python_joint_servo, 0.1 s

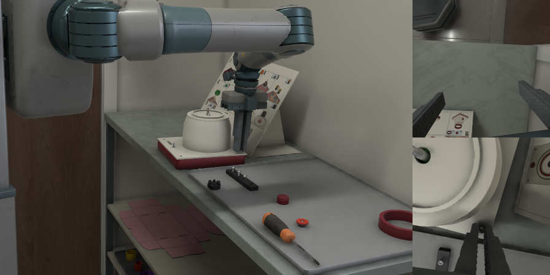R joints 93 18 -111 90 -86 69 -11, 623 -49 54, -2 1 -100, 99 -15 -2, 10. L joints 108 62 -99 95 99 -96 33, 595 447 267, 0 0 -100, 0 100 0, 128. Torso joints 768. Base. Camera -430 -1273 554, 58 76 -28, 81 -59 5
right.servo_j([1.616, 0.313, -1.937, 1.565, -1.504, 1.208, -0.192])
right.gripper.move(0.010)
left.servo_j([1.882, 1.076, -1.730, 1.658, 1.727, -1.671, 0.580])
left.gripper.move(0.128)
torso.move(0.768)
base.move(0.000, 0.000, 0.000)

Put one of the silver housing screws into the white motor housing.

right.servo_j([1.614, 0.312, -1.937, 1.559, -1.502, 1.209, -0.195])
right.gripper.move(0.025)
